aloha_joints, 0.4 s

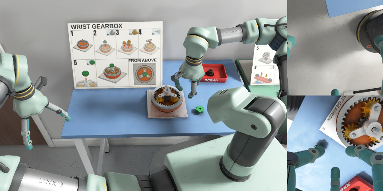R joints 118 29 -105 109 -97 98 -124, 441 -108 115, 0 1 -100, 98 -19 0, 43, tips 0 -30 146, 26 15 146, -26 15 146. L joints -15 124 18 101 -89 101 -102, 398 445 178, 0 0 -100, 0 -100 0, 142, tips 0 82 147, 71 -41 147, -71 -41 147. Torso joints 256. Camera -145 262 803, 65 -20 -73, -31 -95 -1
[-0.264, 2.167, 0.318, 1.768, -1.552, 1.763, -1.772, 1.00, 0.000, 0.082, 0.147, 0.071, -0.041, 0.147, -0.071, -0.041, 0.147, 2.057, 0.514, -1.831, 1.904, -1.700, 1.710, -2.170, 0.30, 0.000, -0.030, 0.146, 0.026, 0.015, 0.146, -0.026, 0.015, 0.146, 0.256]

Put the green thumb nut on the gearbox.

[-0.267, 2.166, 0.317, 1.765, -1.552, 1.762, -1.775, 1.00, 0.000, 0.082, 0.147, 0.071, -0.041, 0.147, -0.071, -0.041, 0.147, 2.008, 0.669, -1.884, 2.126, -1.782, 1.640, -2.187, 0.30, 0.000, -0.029, 0.146, 0.025, 0.015, 0.146, -0.026, 0.015, 0.146, 0.256]
